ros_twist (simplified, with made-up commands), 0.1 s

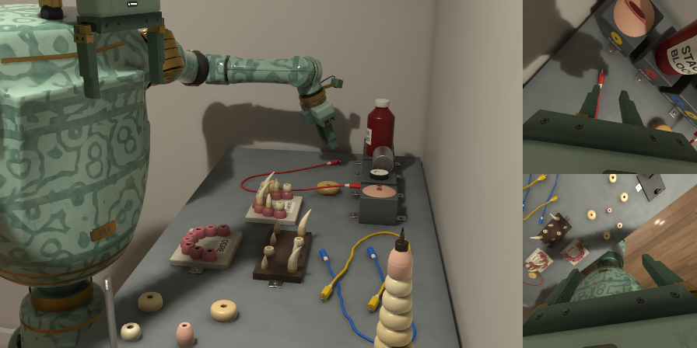R 338 -84 376, 0 0 -100, 0 -100 0, 110. L 237 703 74, 22 31 -93, 83 -56 1, 35. Base. Camera 978 -662 542, -54 77 -34, 82 58 0

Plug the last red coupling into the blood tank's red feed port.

right_twist: {linear: {x: 0.000, y: 0.000, z: 0.000}, angular: {x: 0.00, y: 0.00, z: 0.00}}
right_gripper: {position: 0.110}
left_twist: {linear: {x: -0.031, y: 0.022, z: -0.036}, angular: {x: 0.04, y: 0.00, z: 0.14}}
left_gripper: {position: 0.035}
cmd_vel: {linear: {x: 0.000, y: 0.000}, angular: {z: 0.00}}
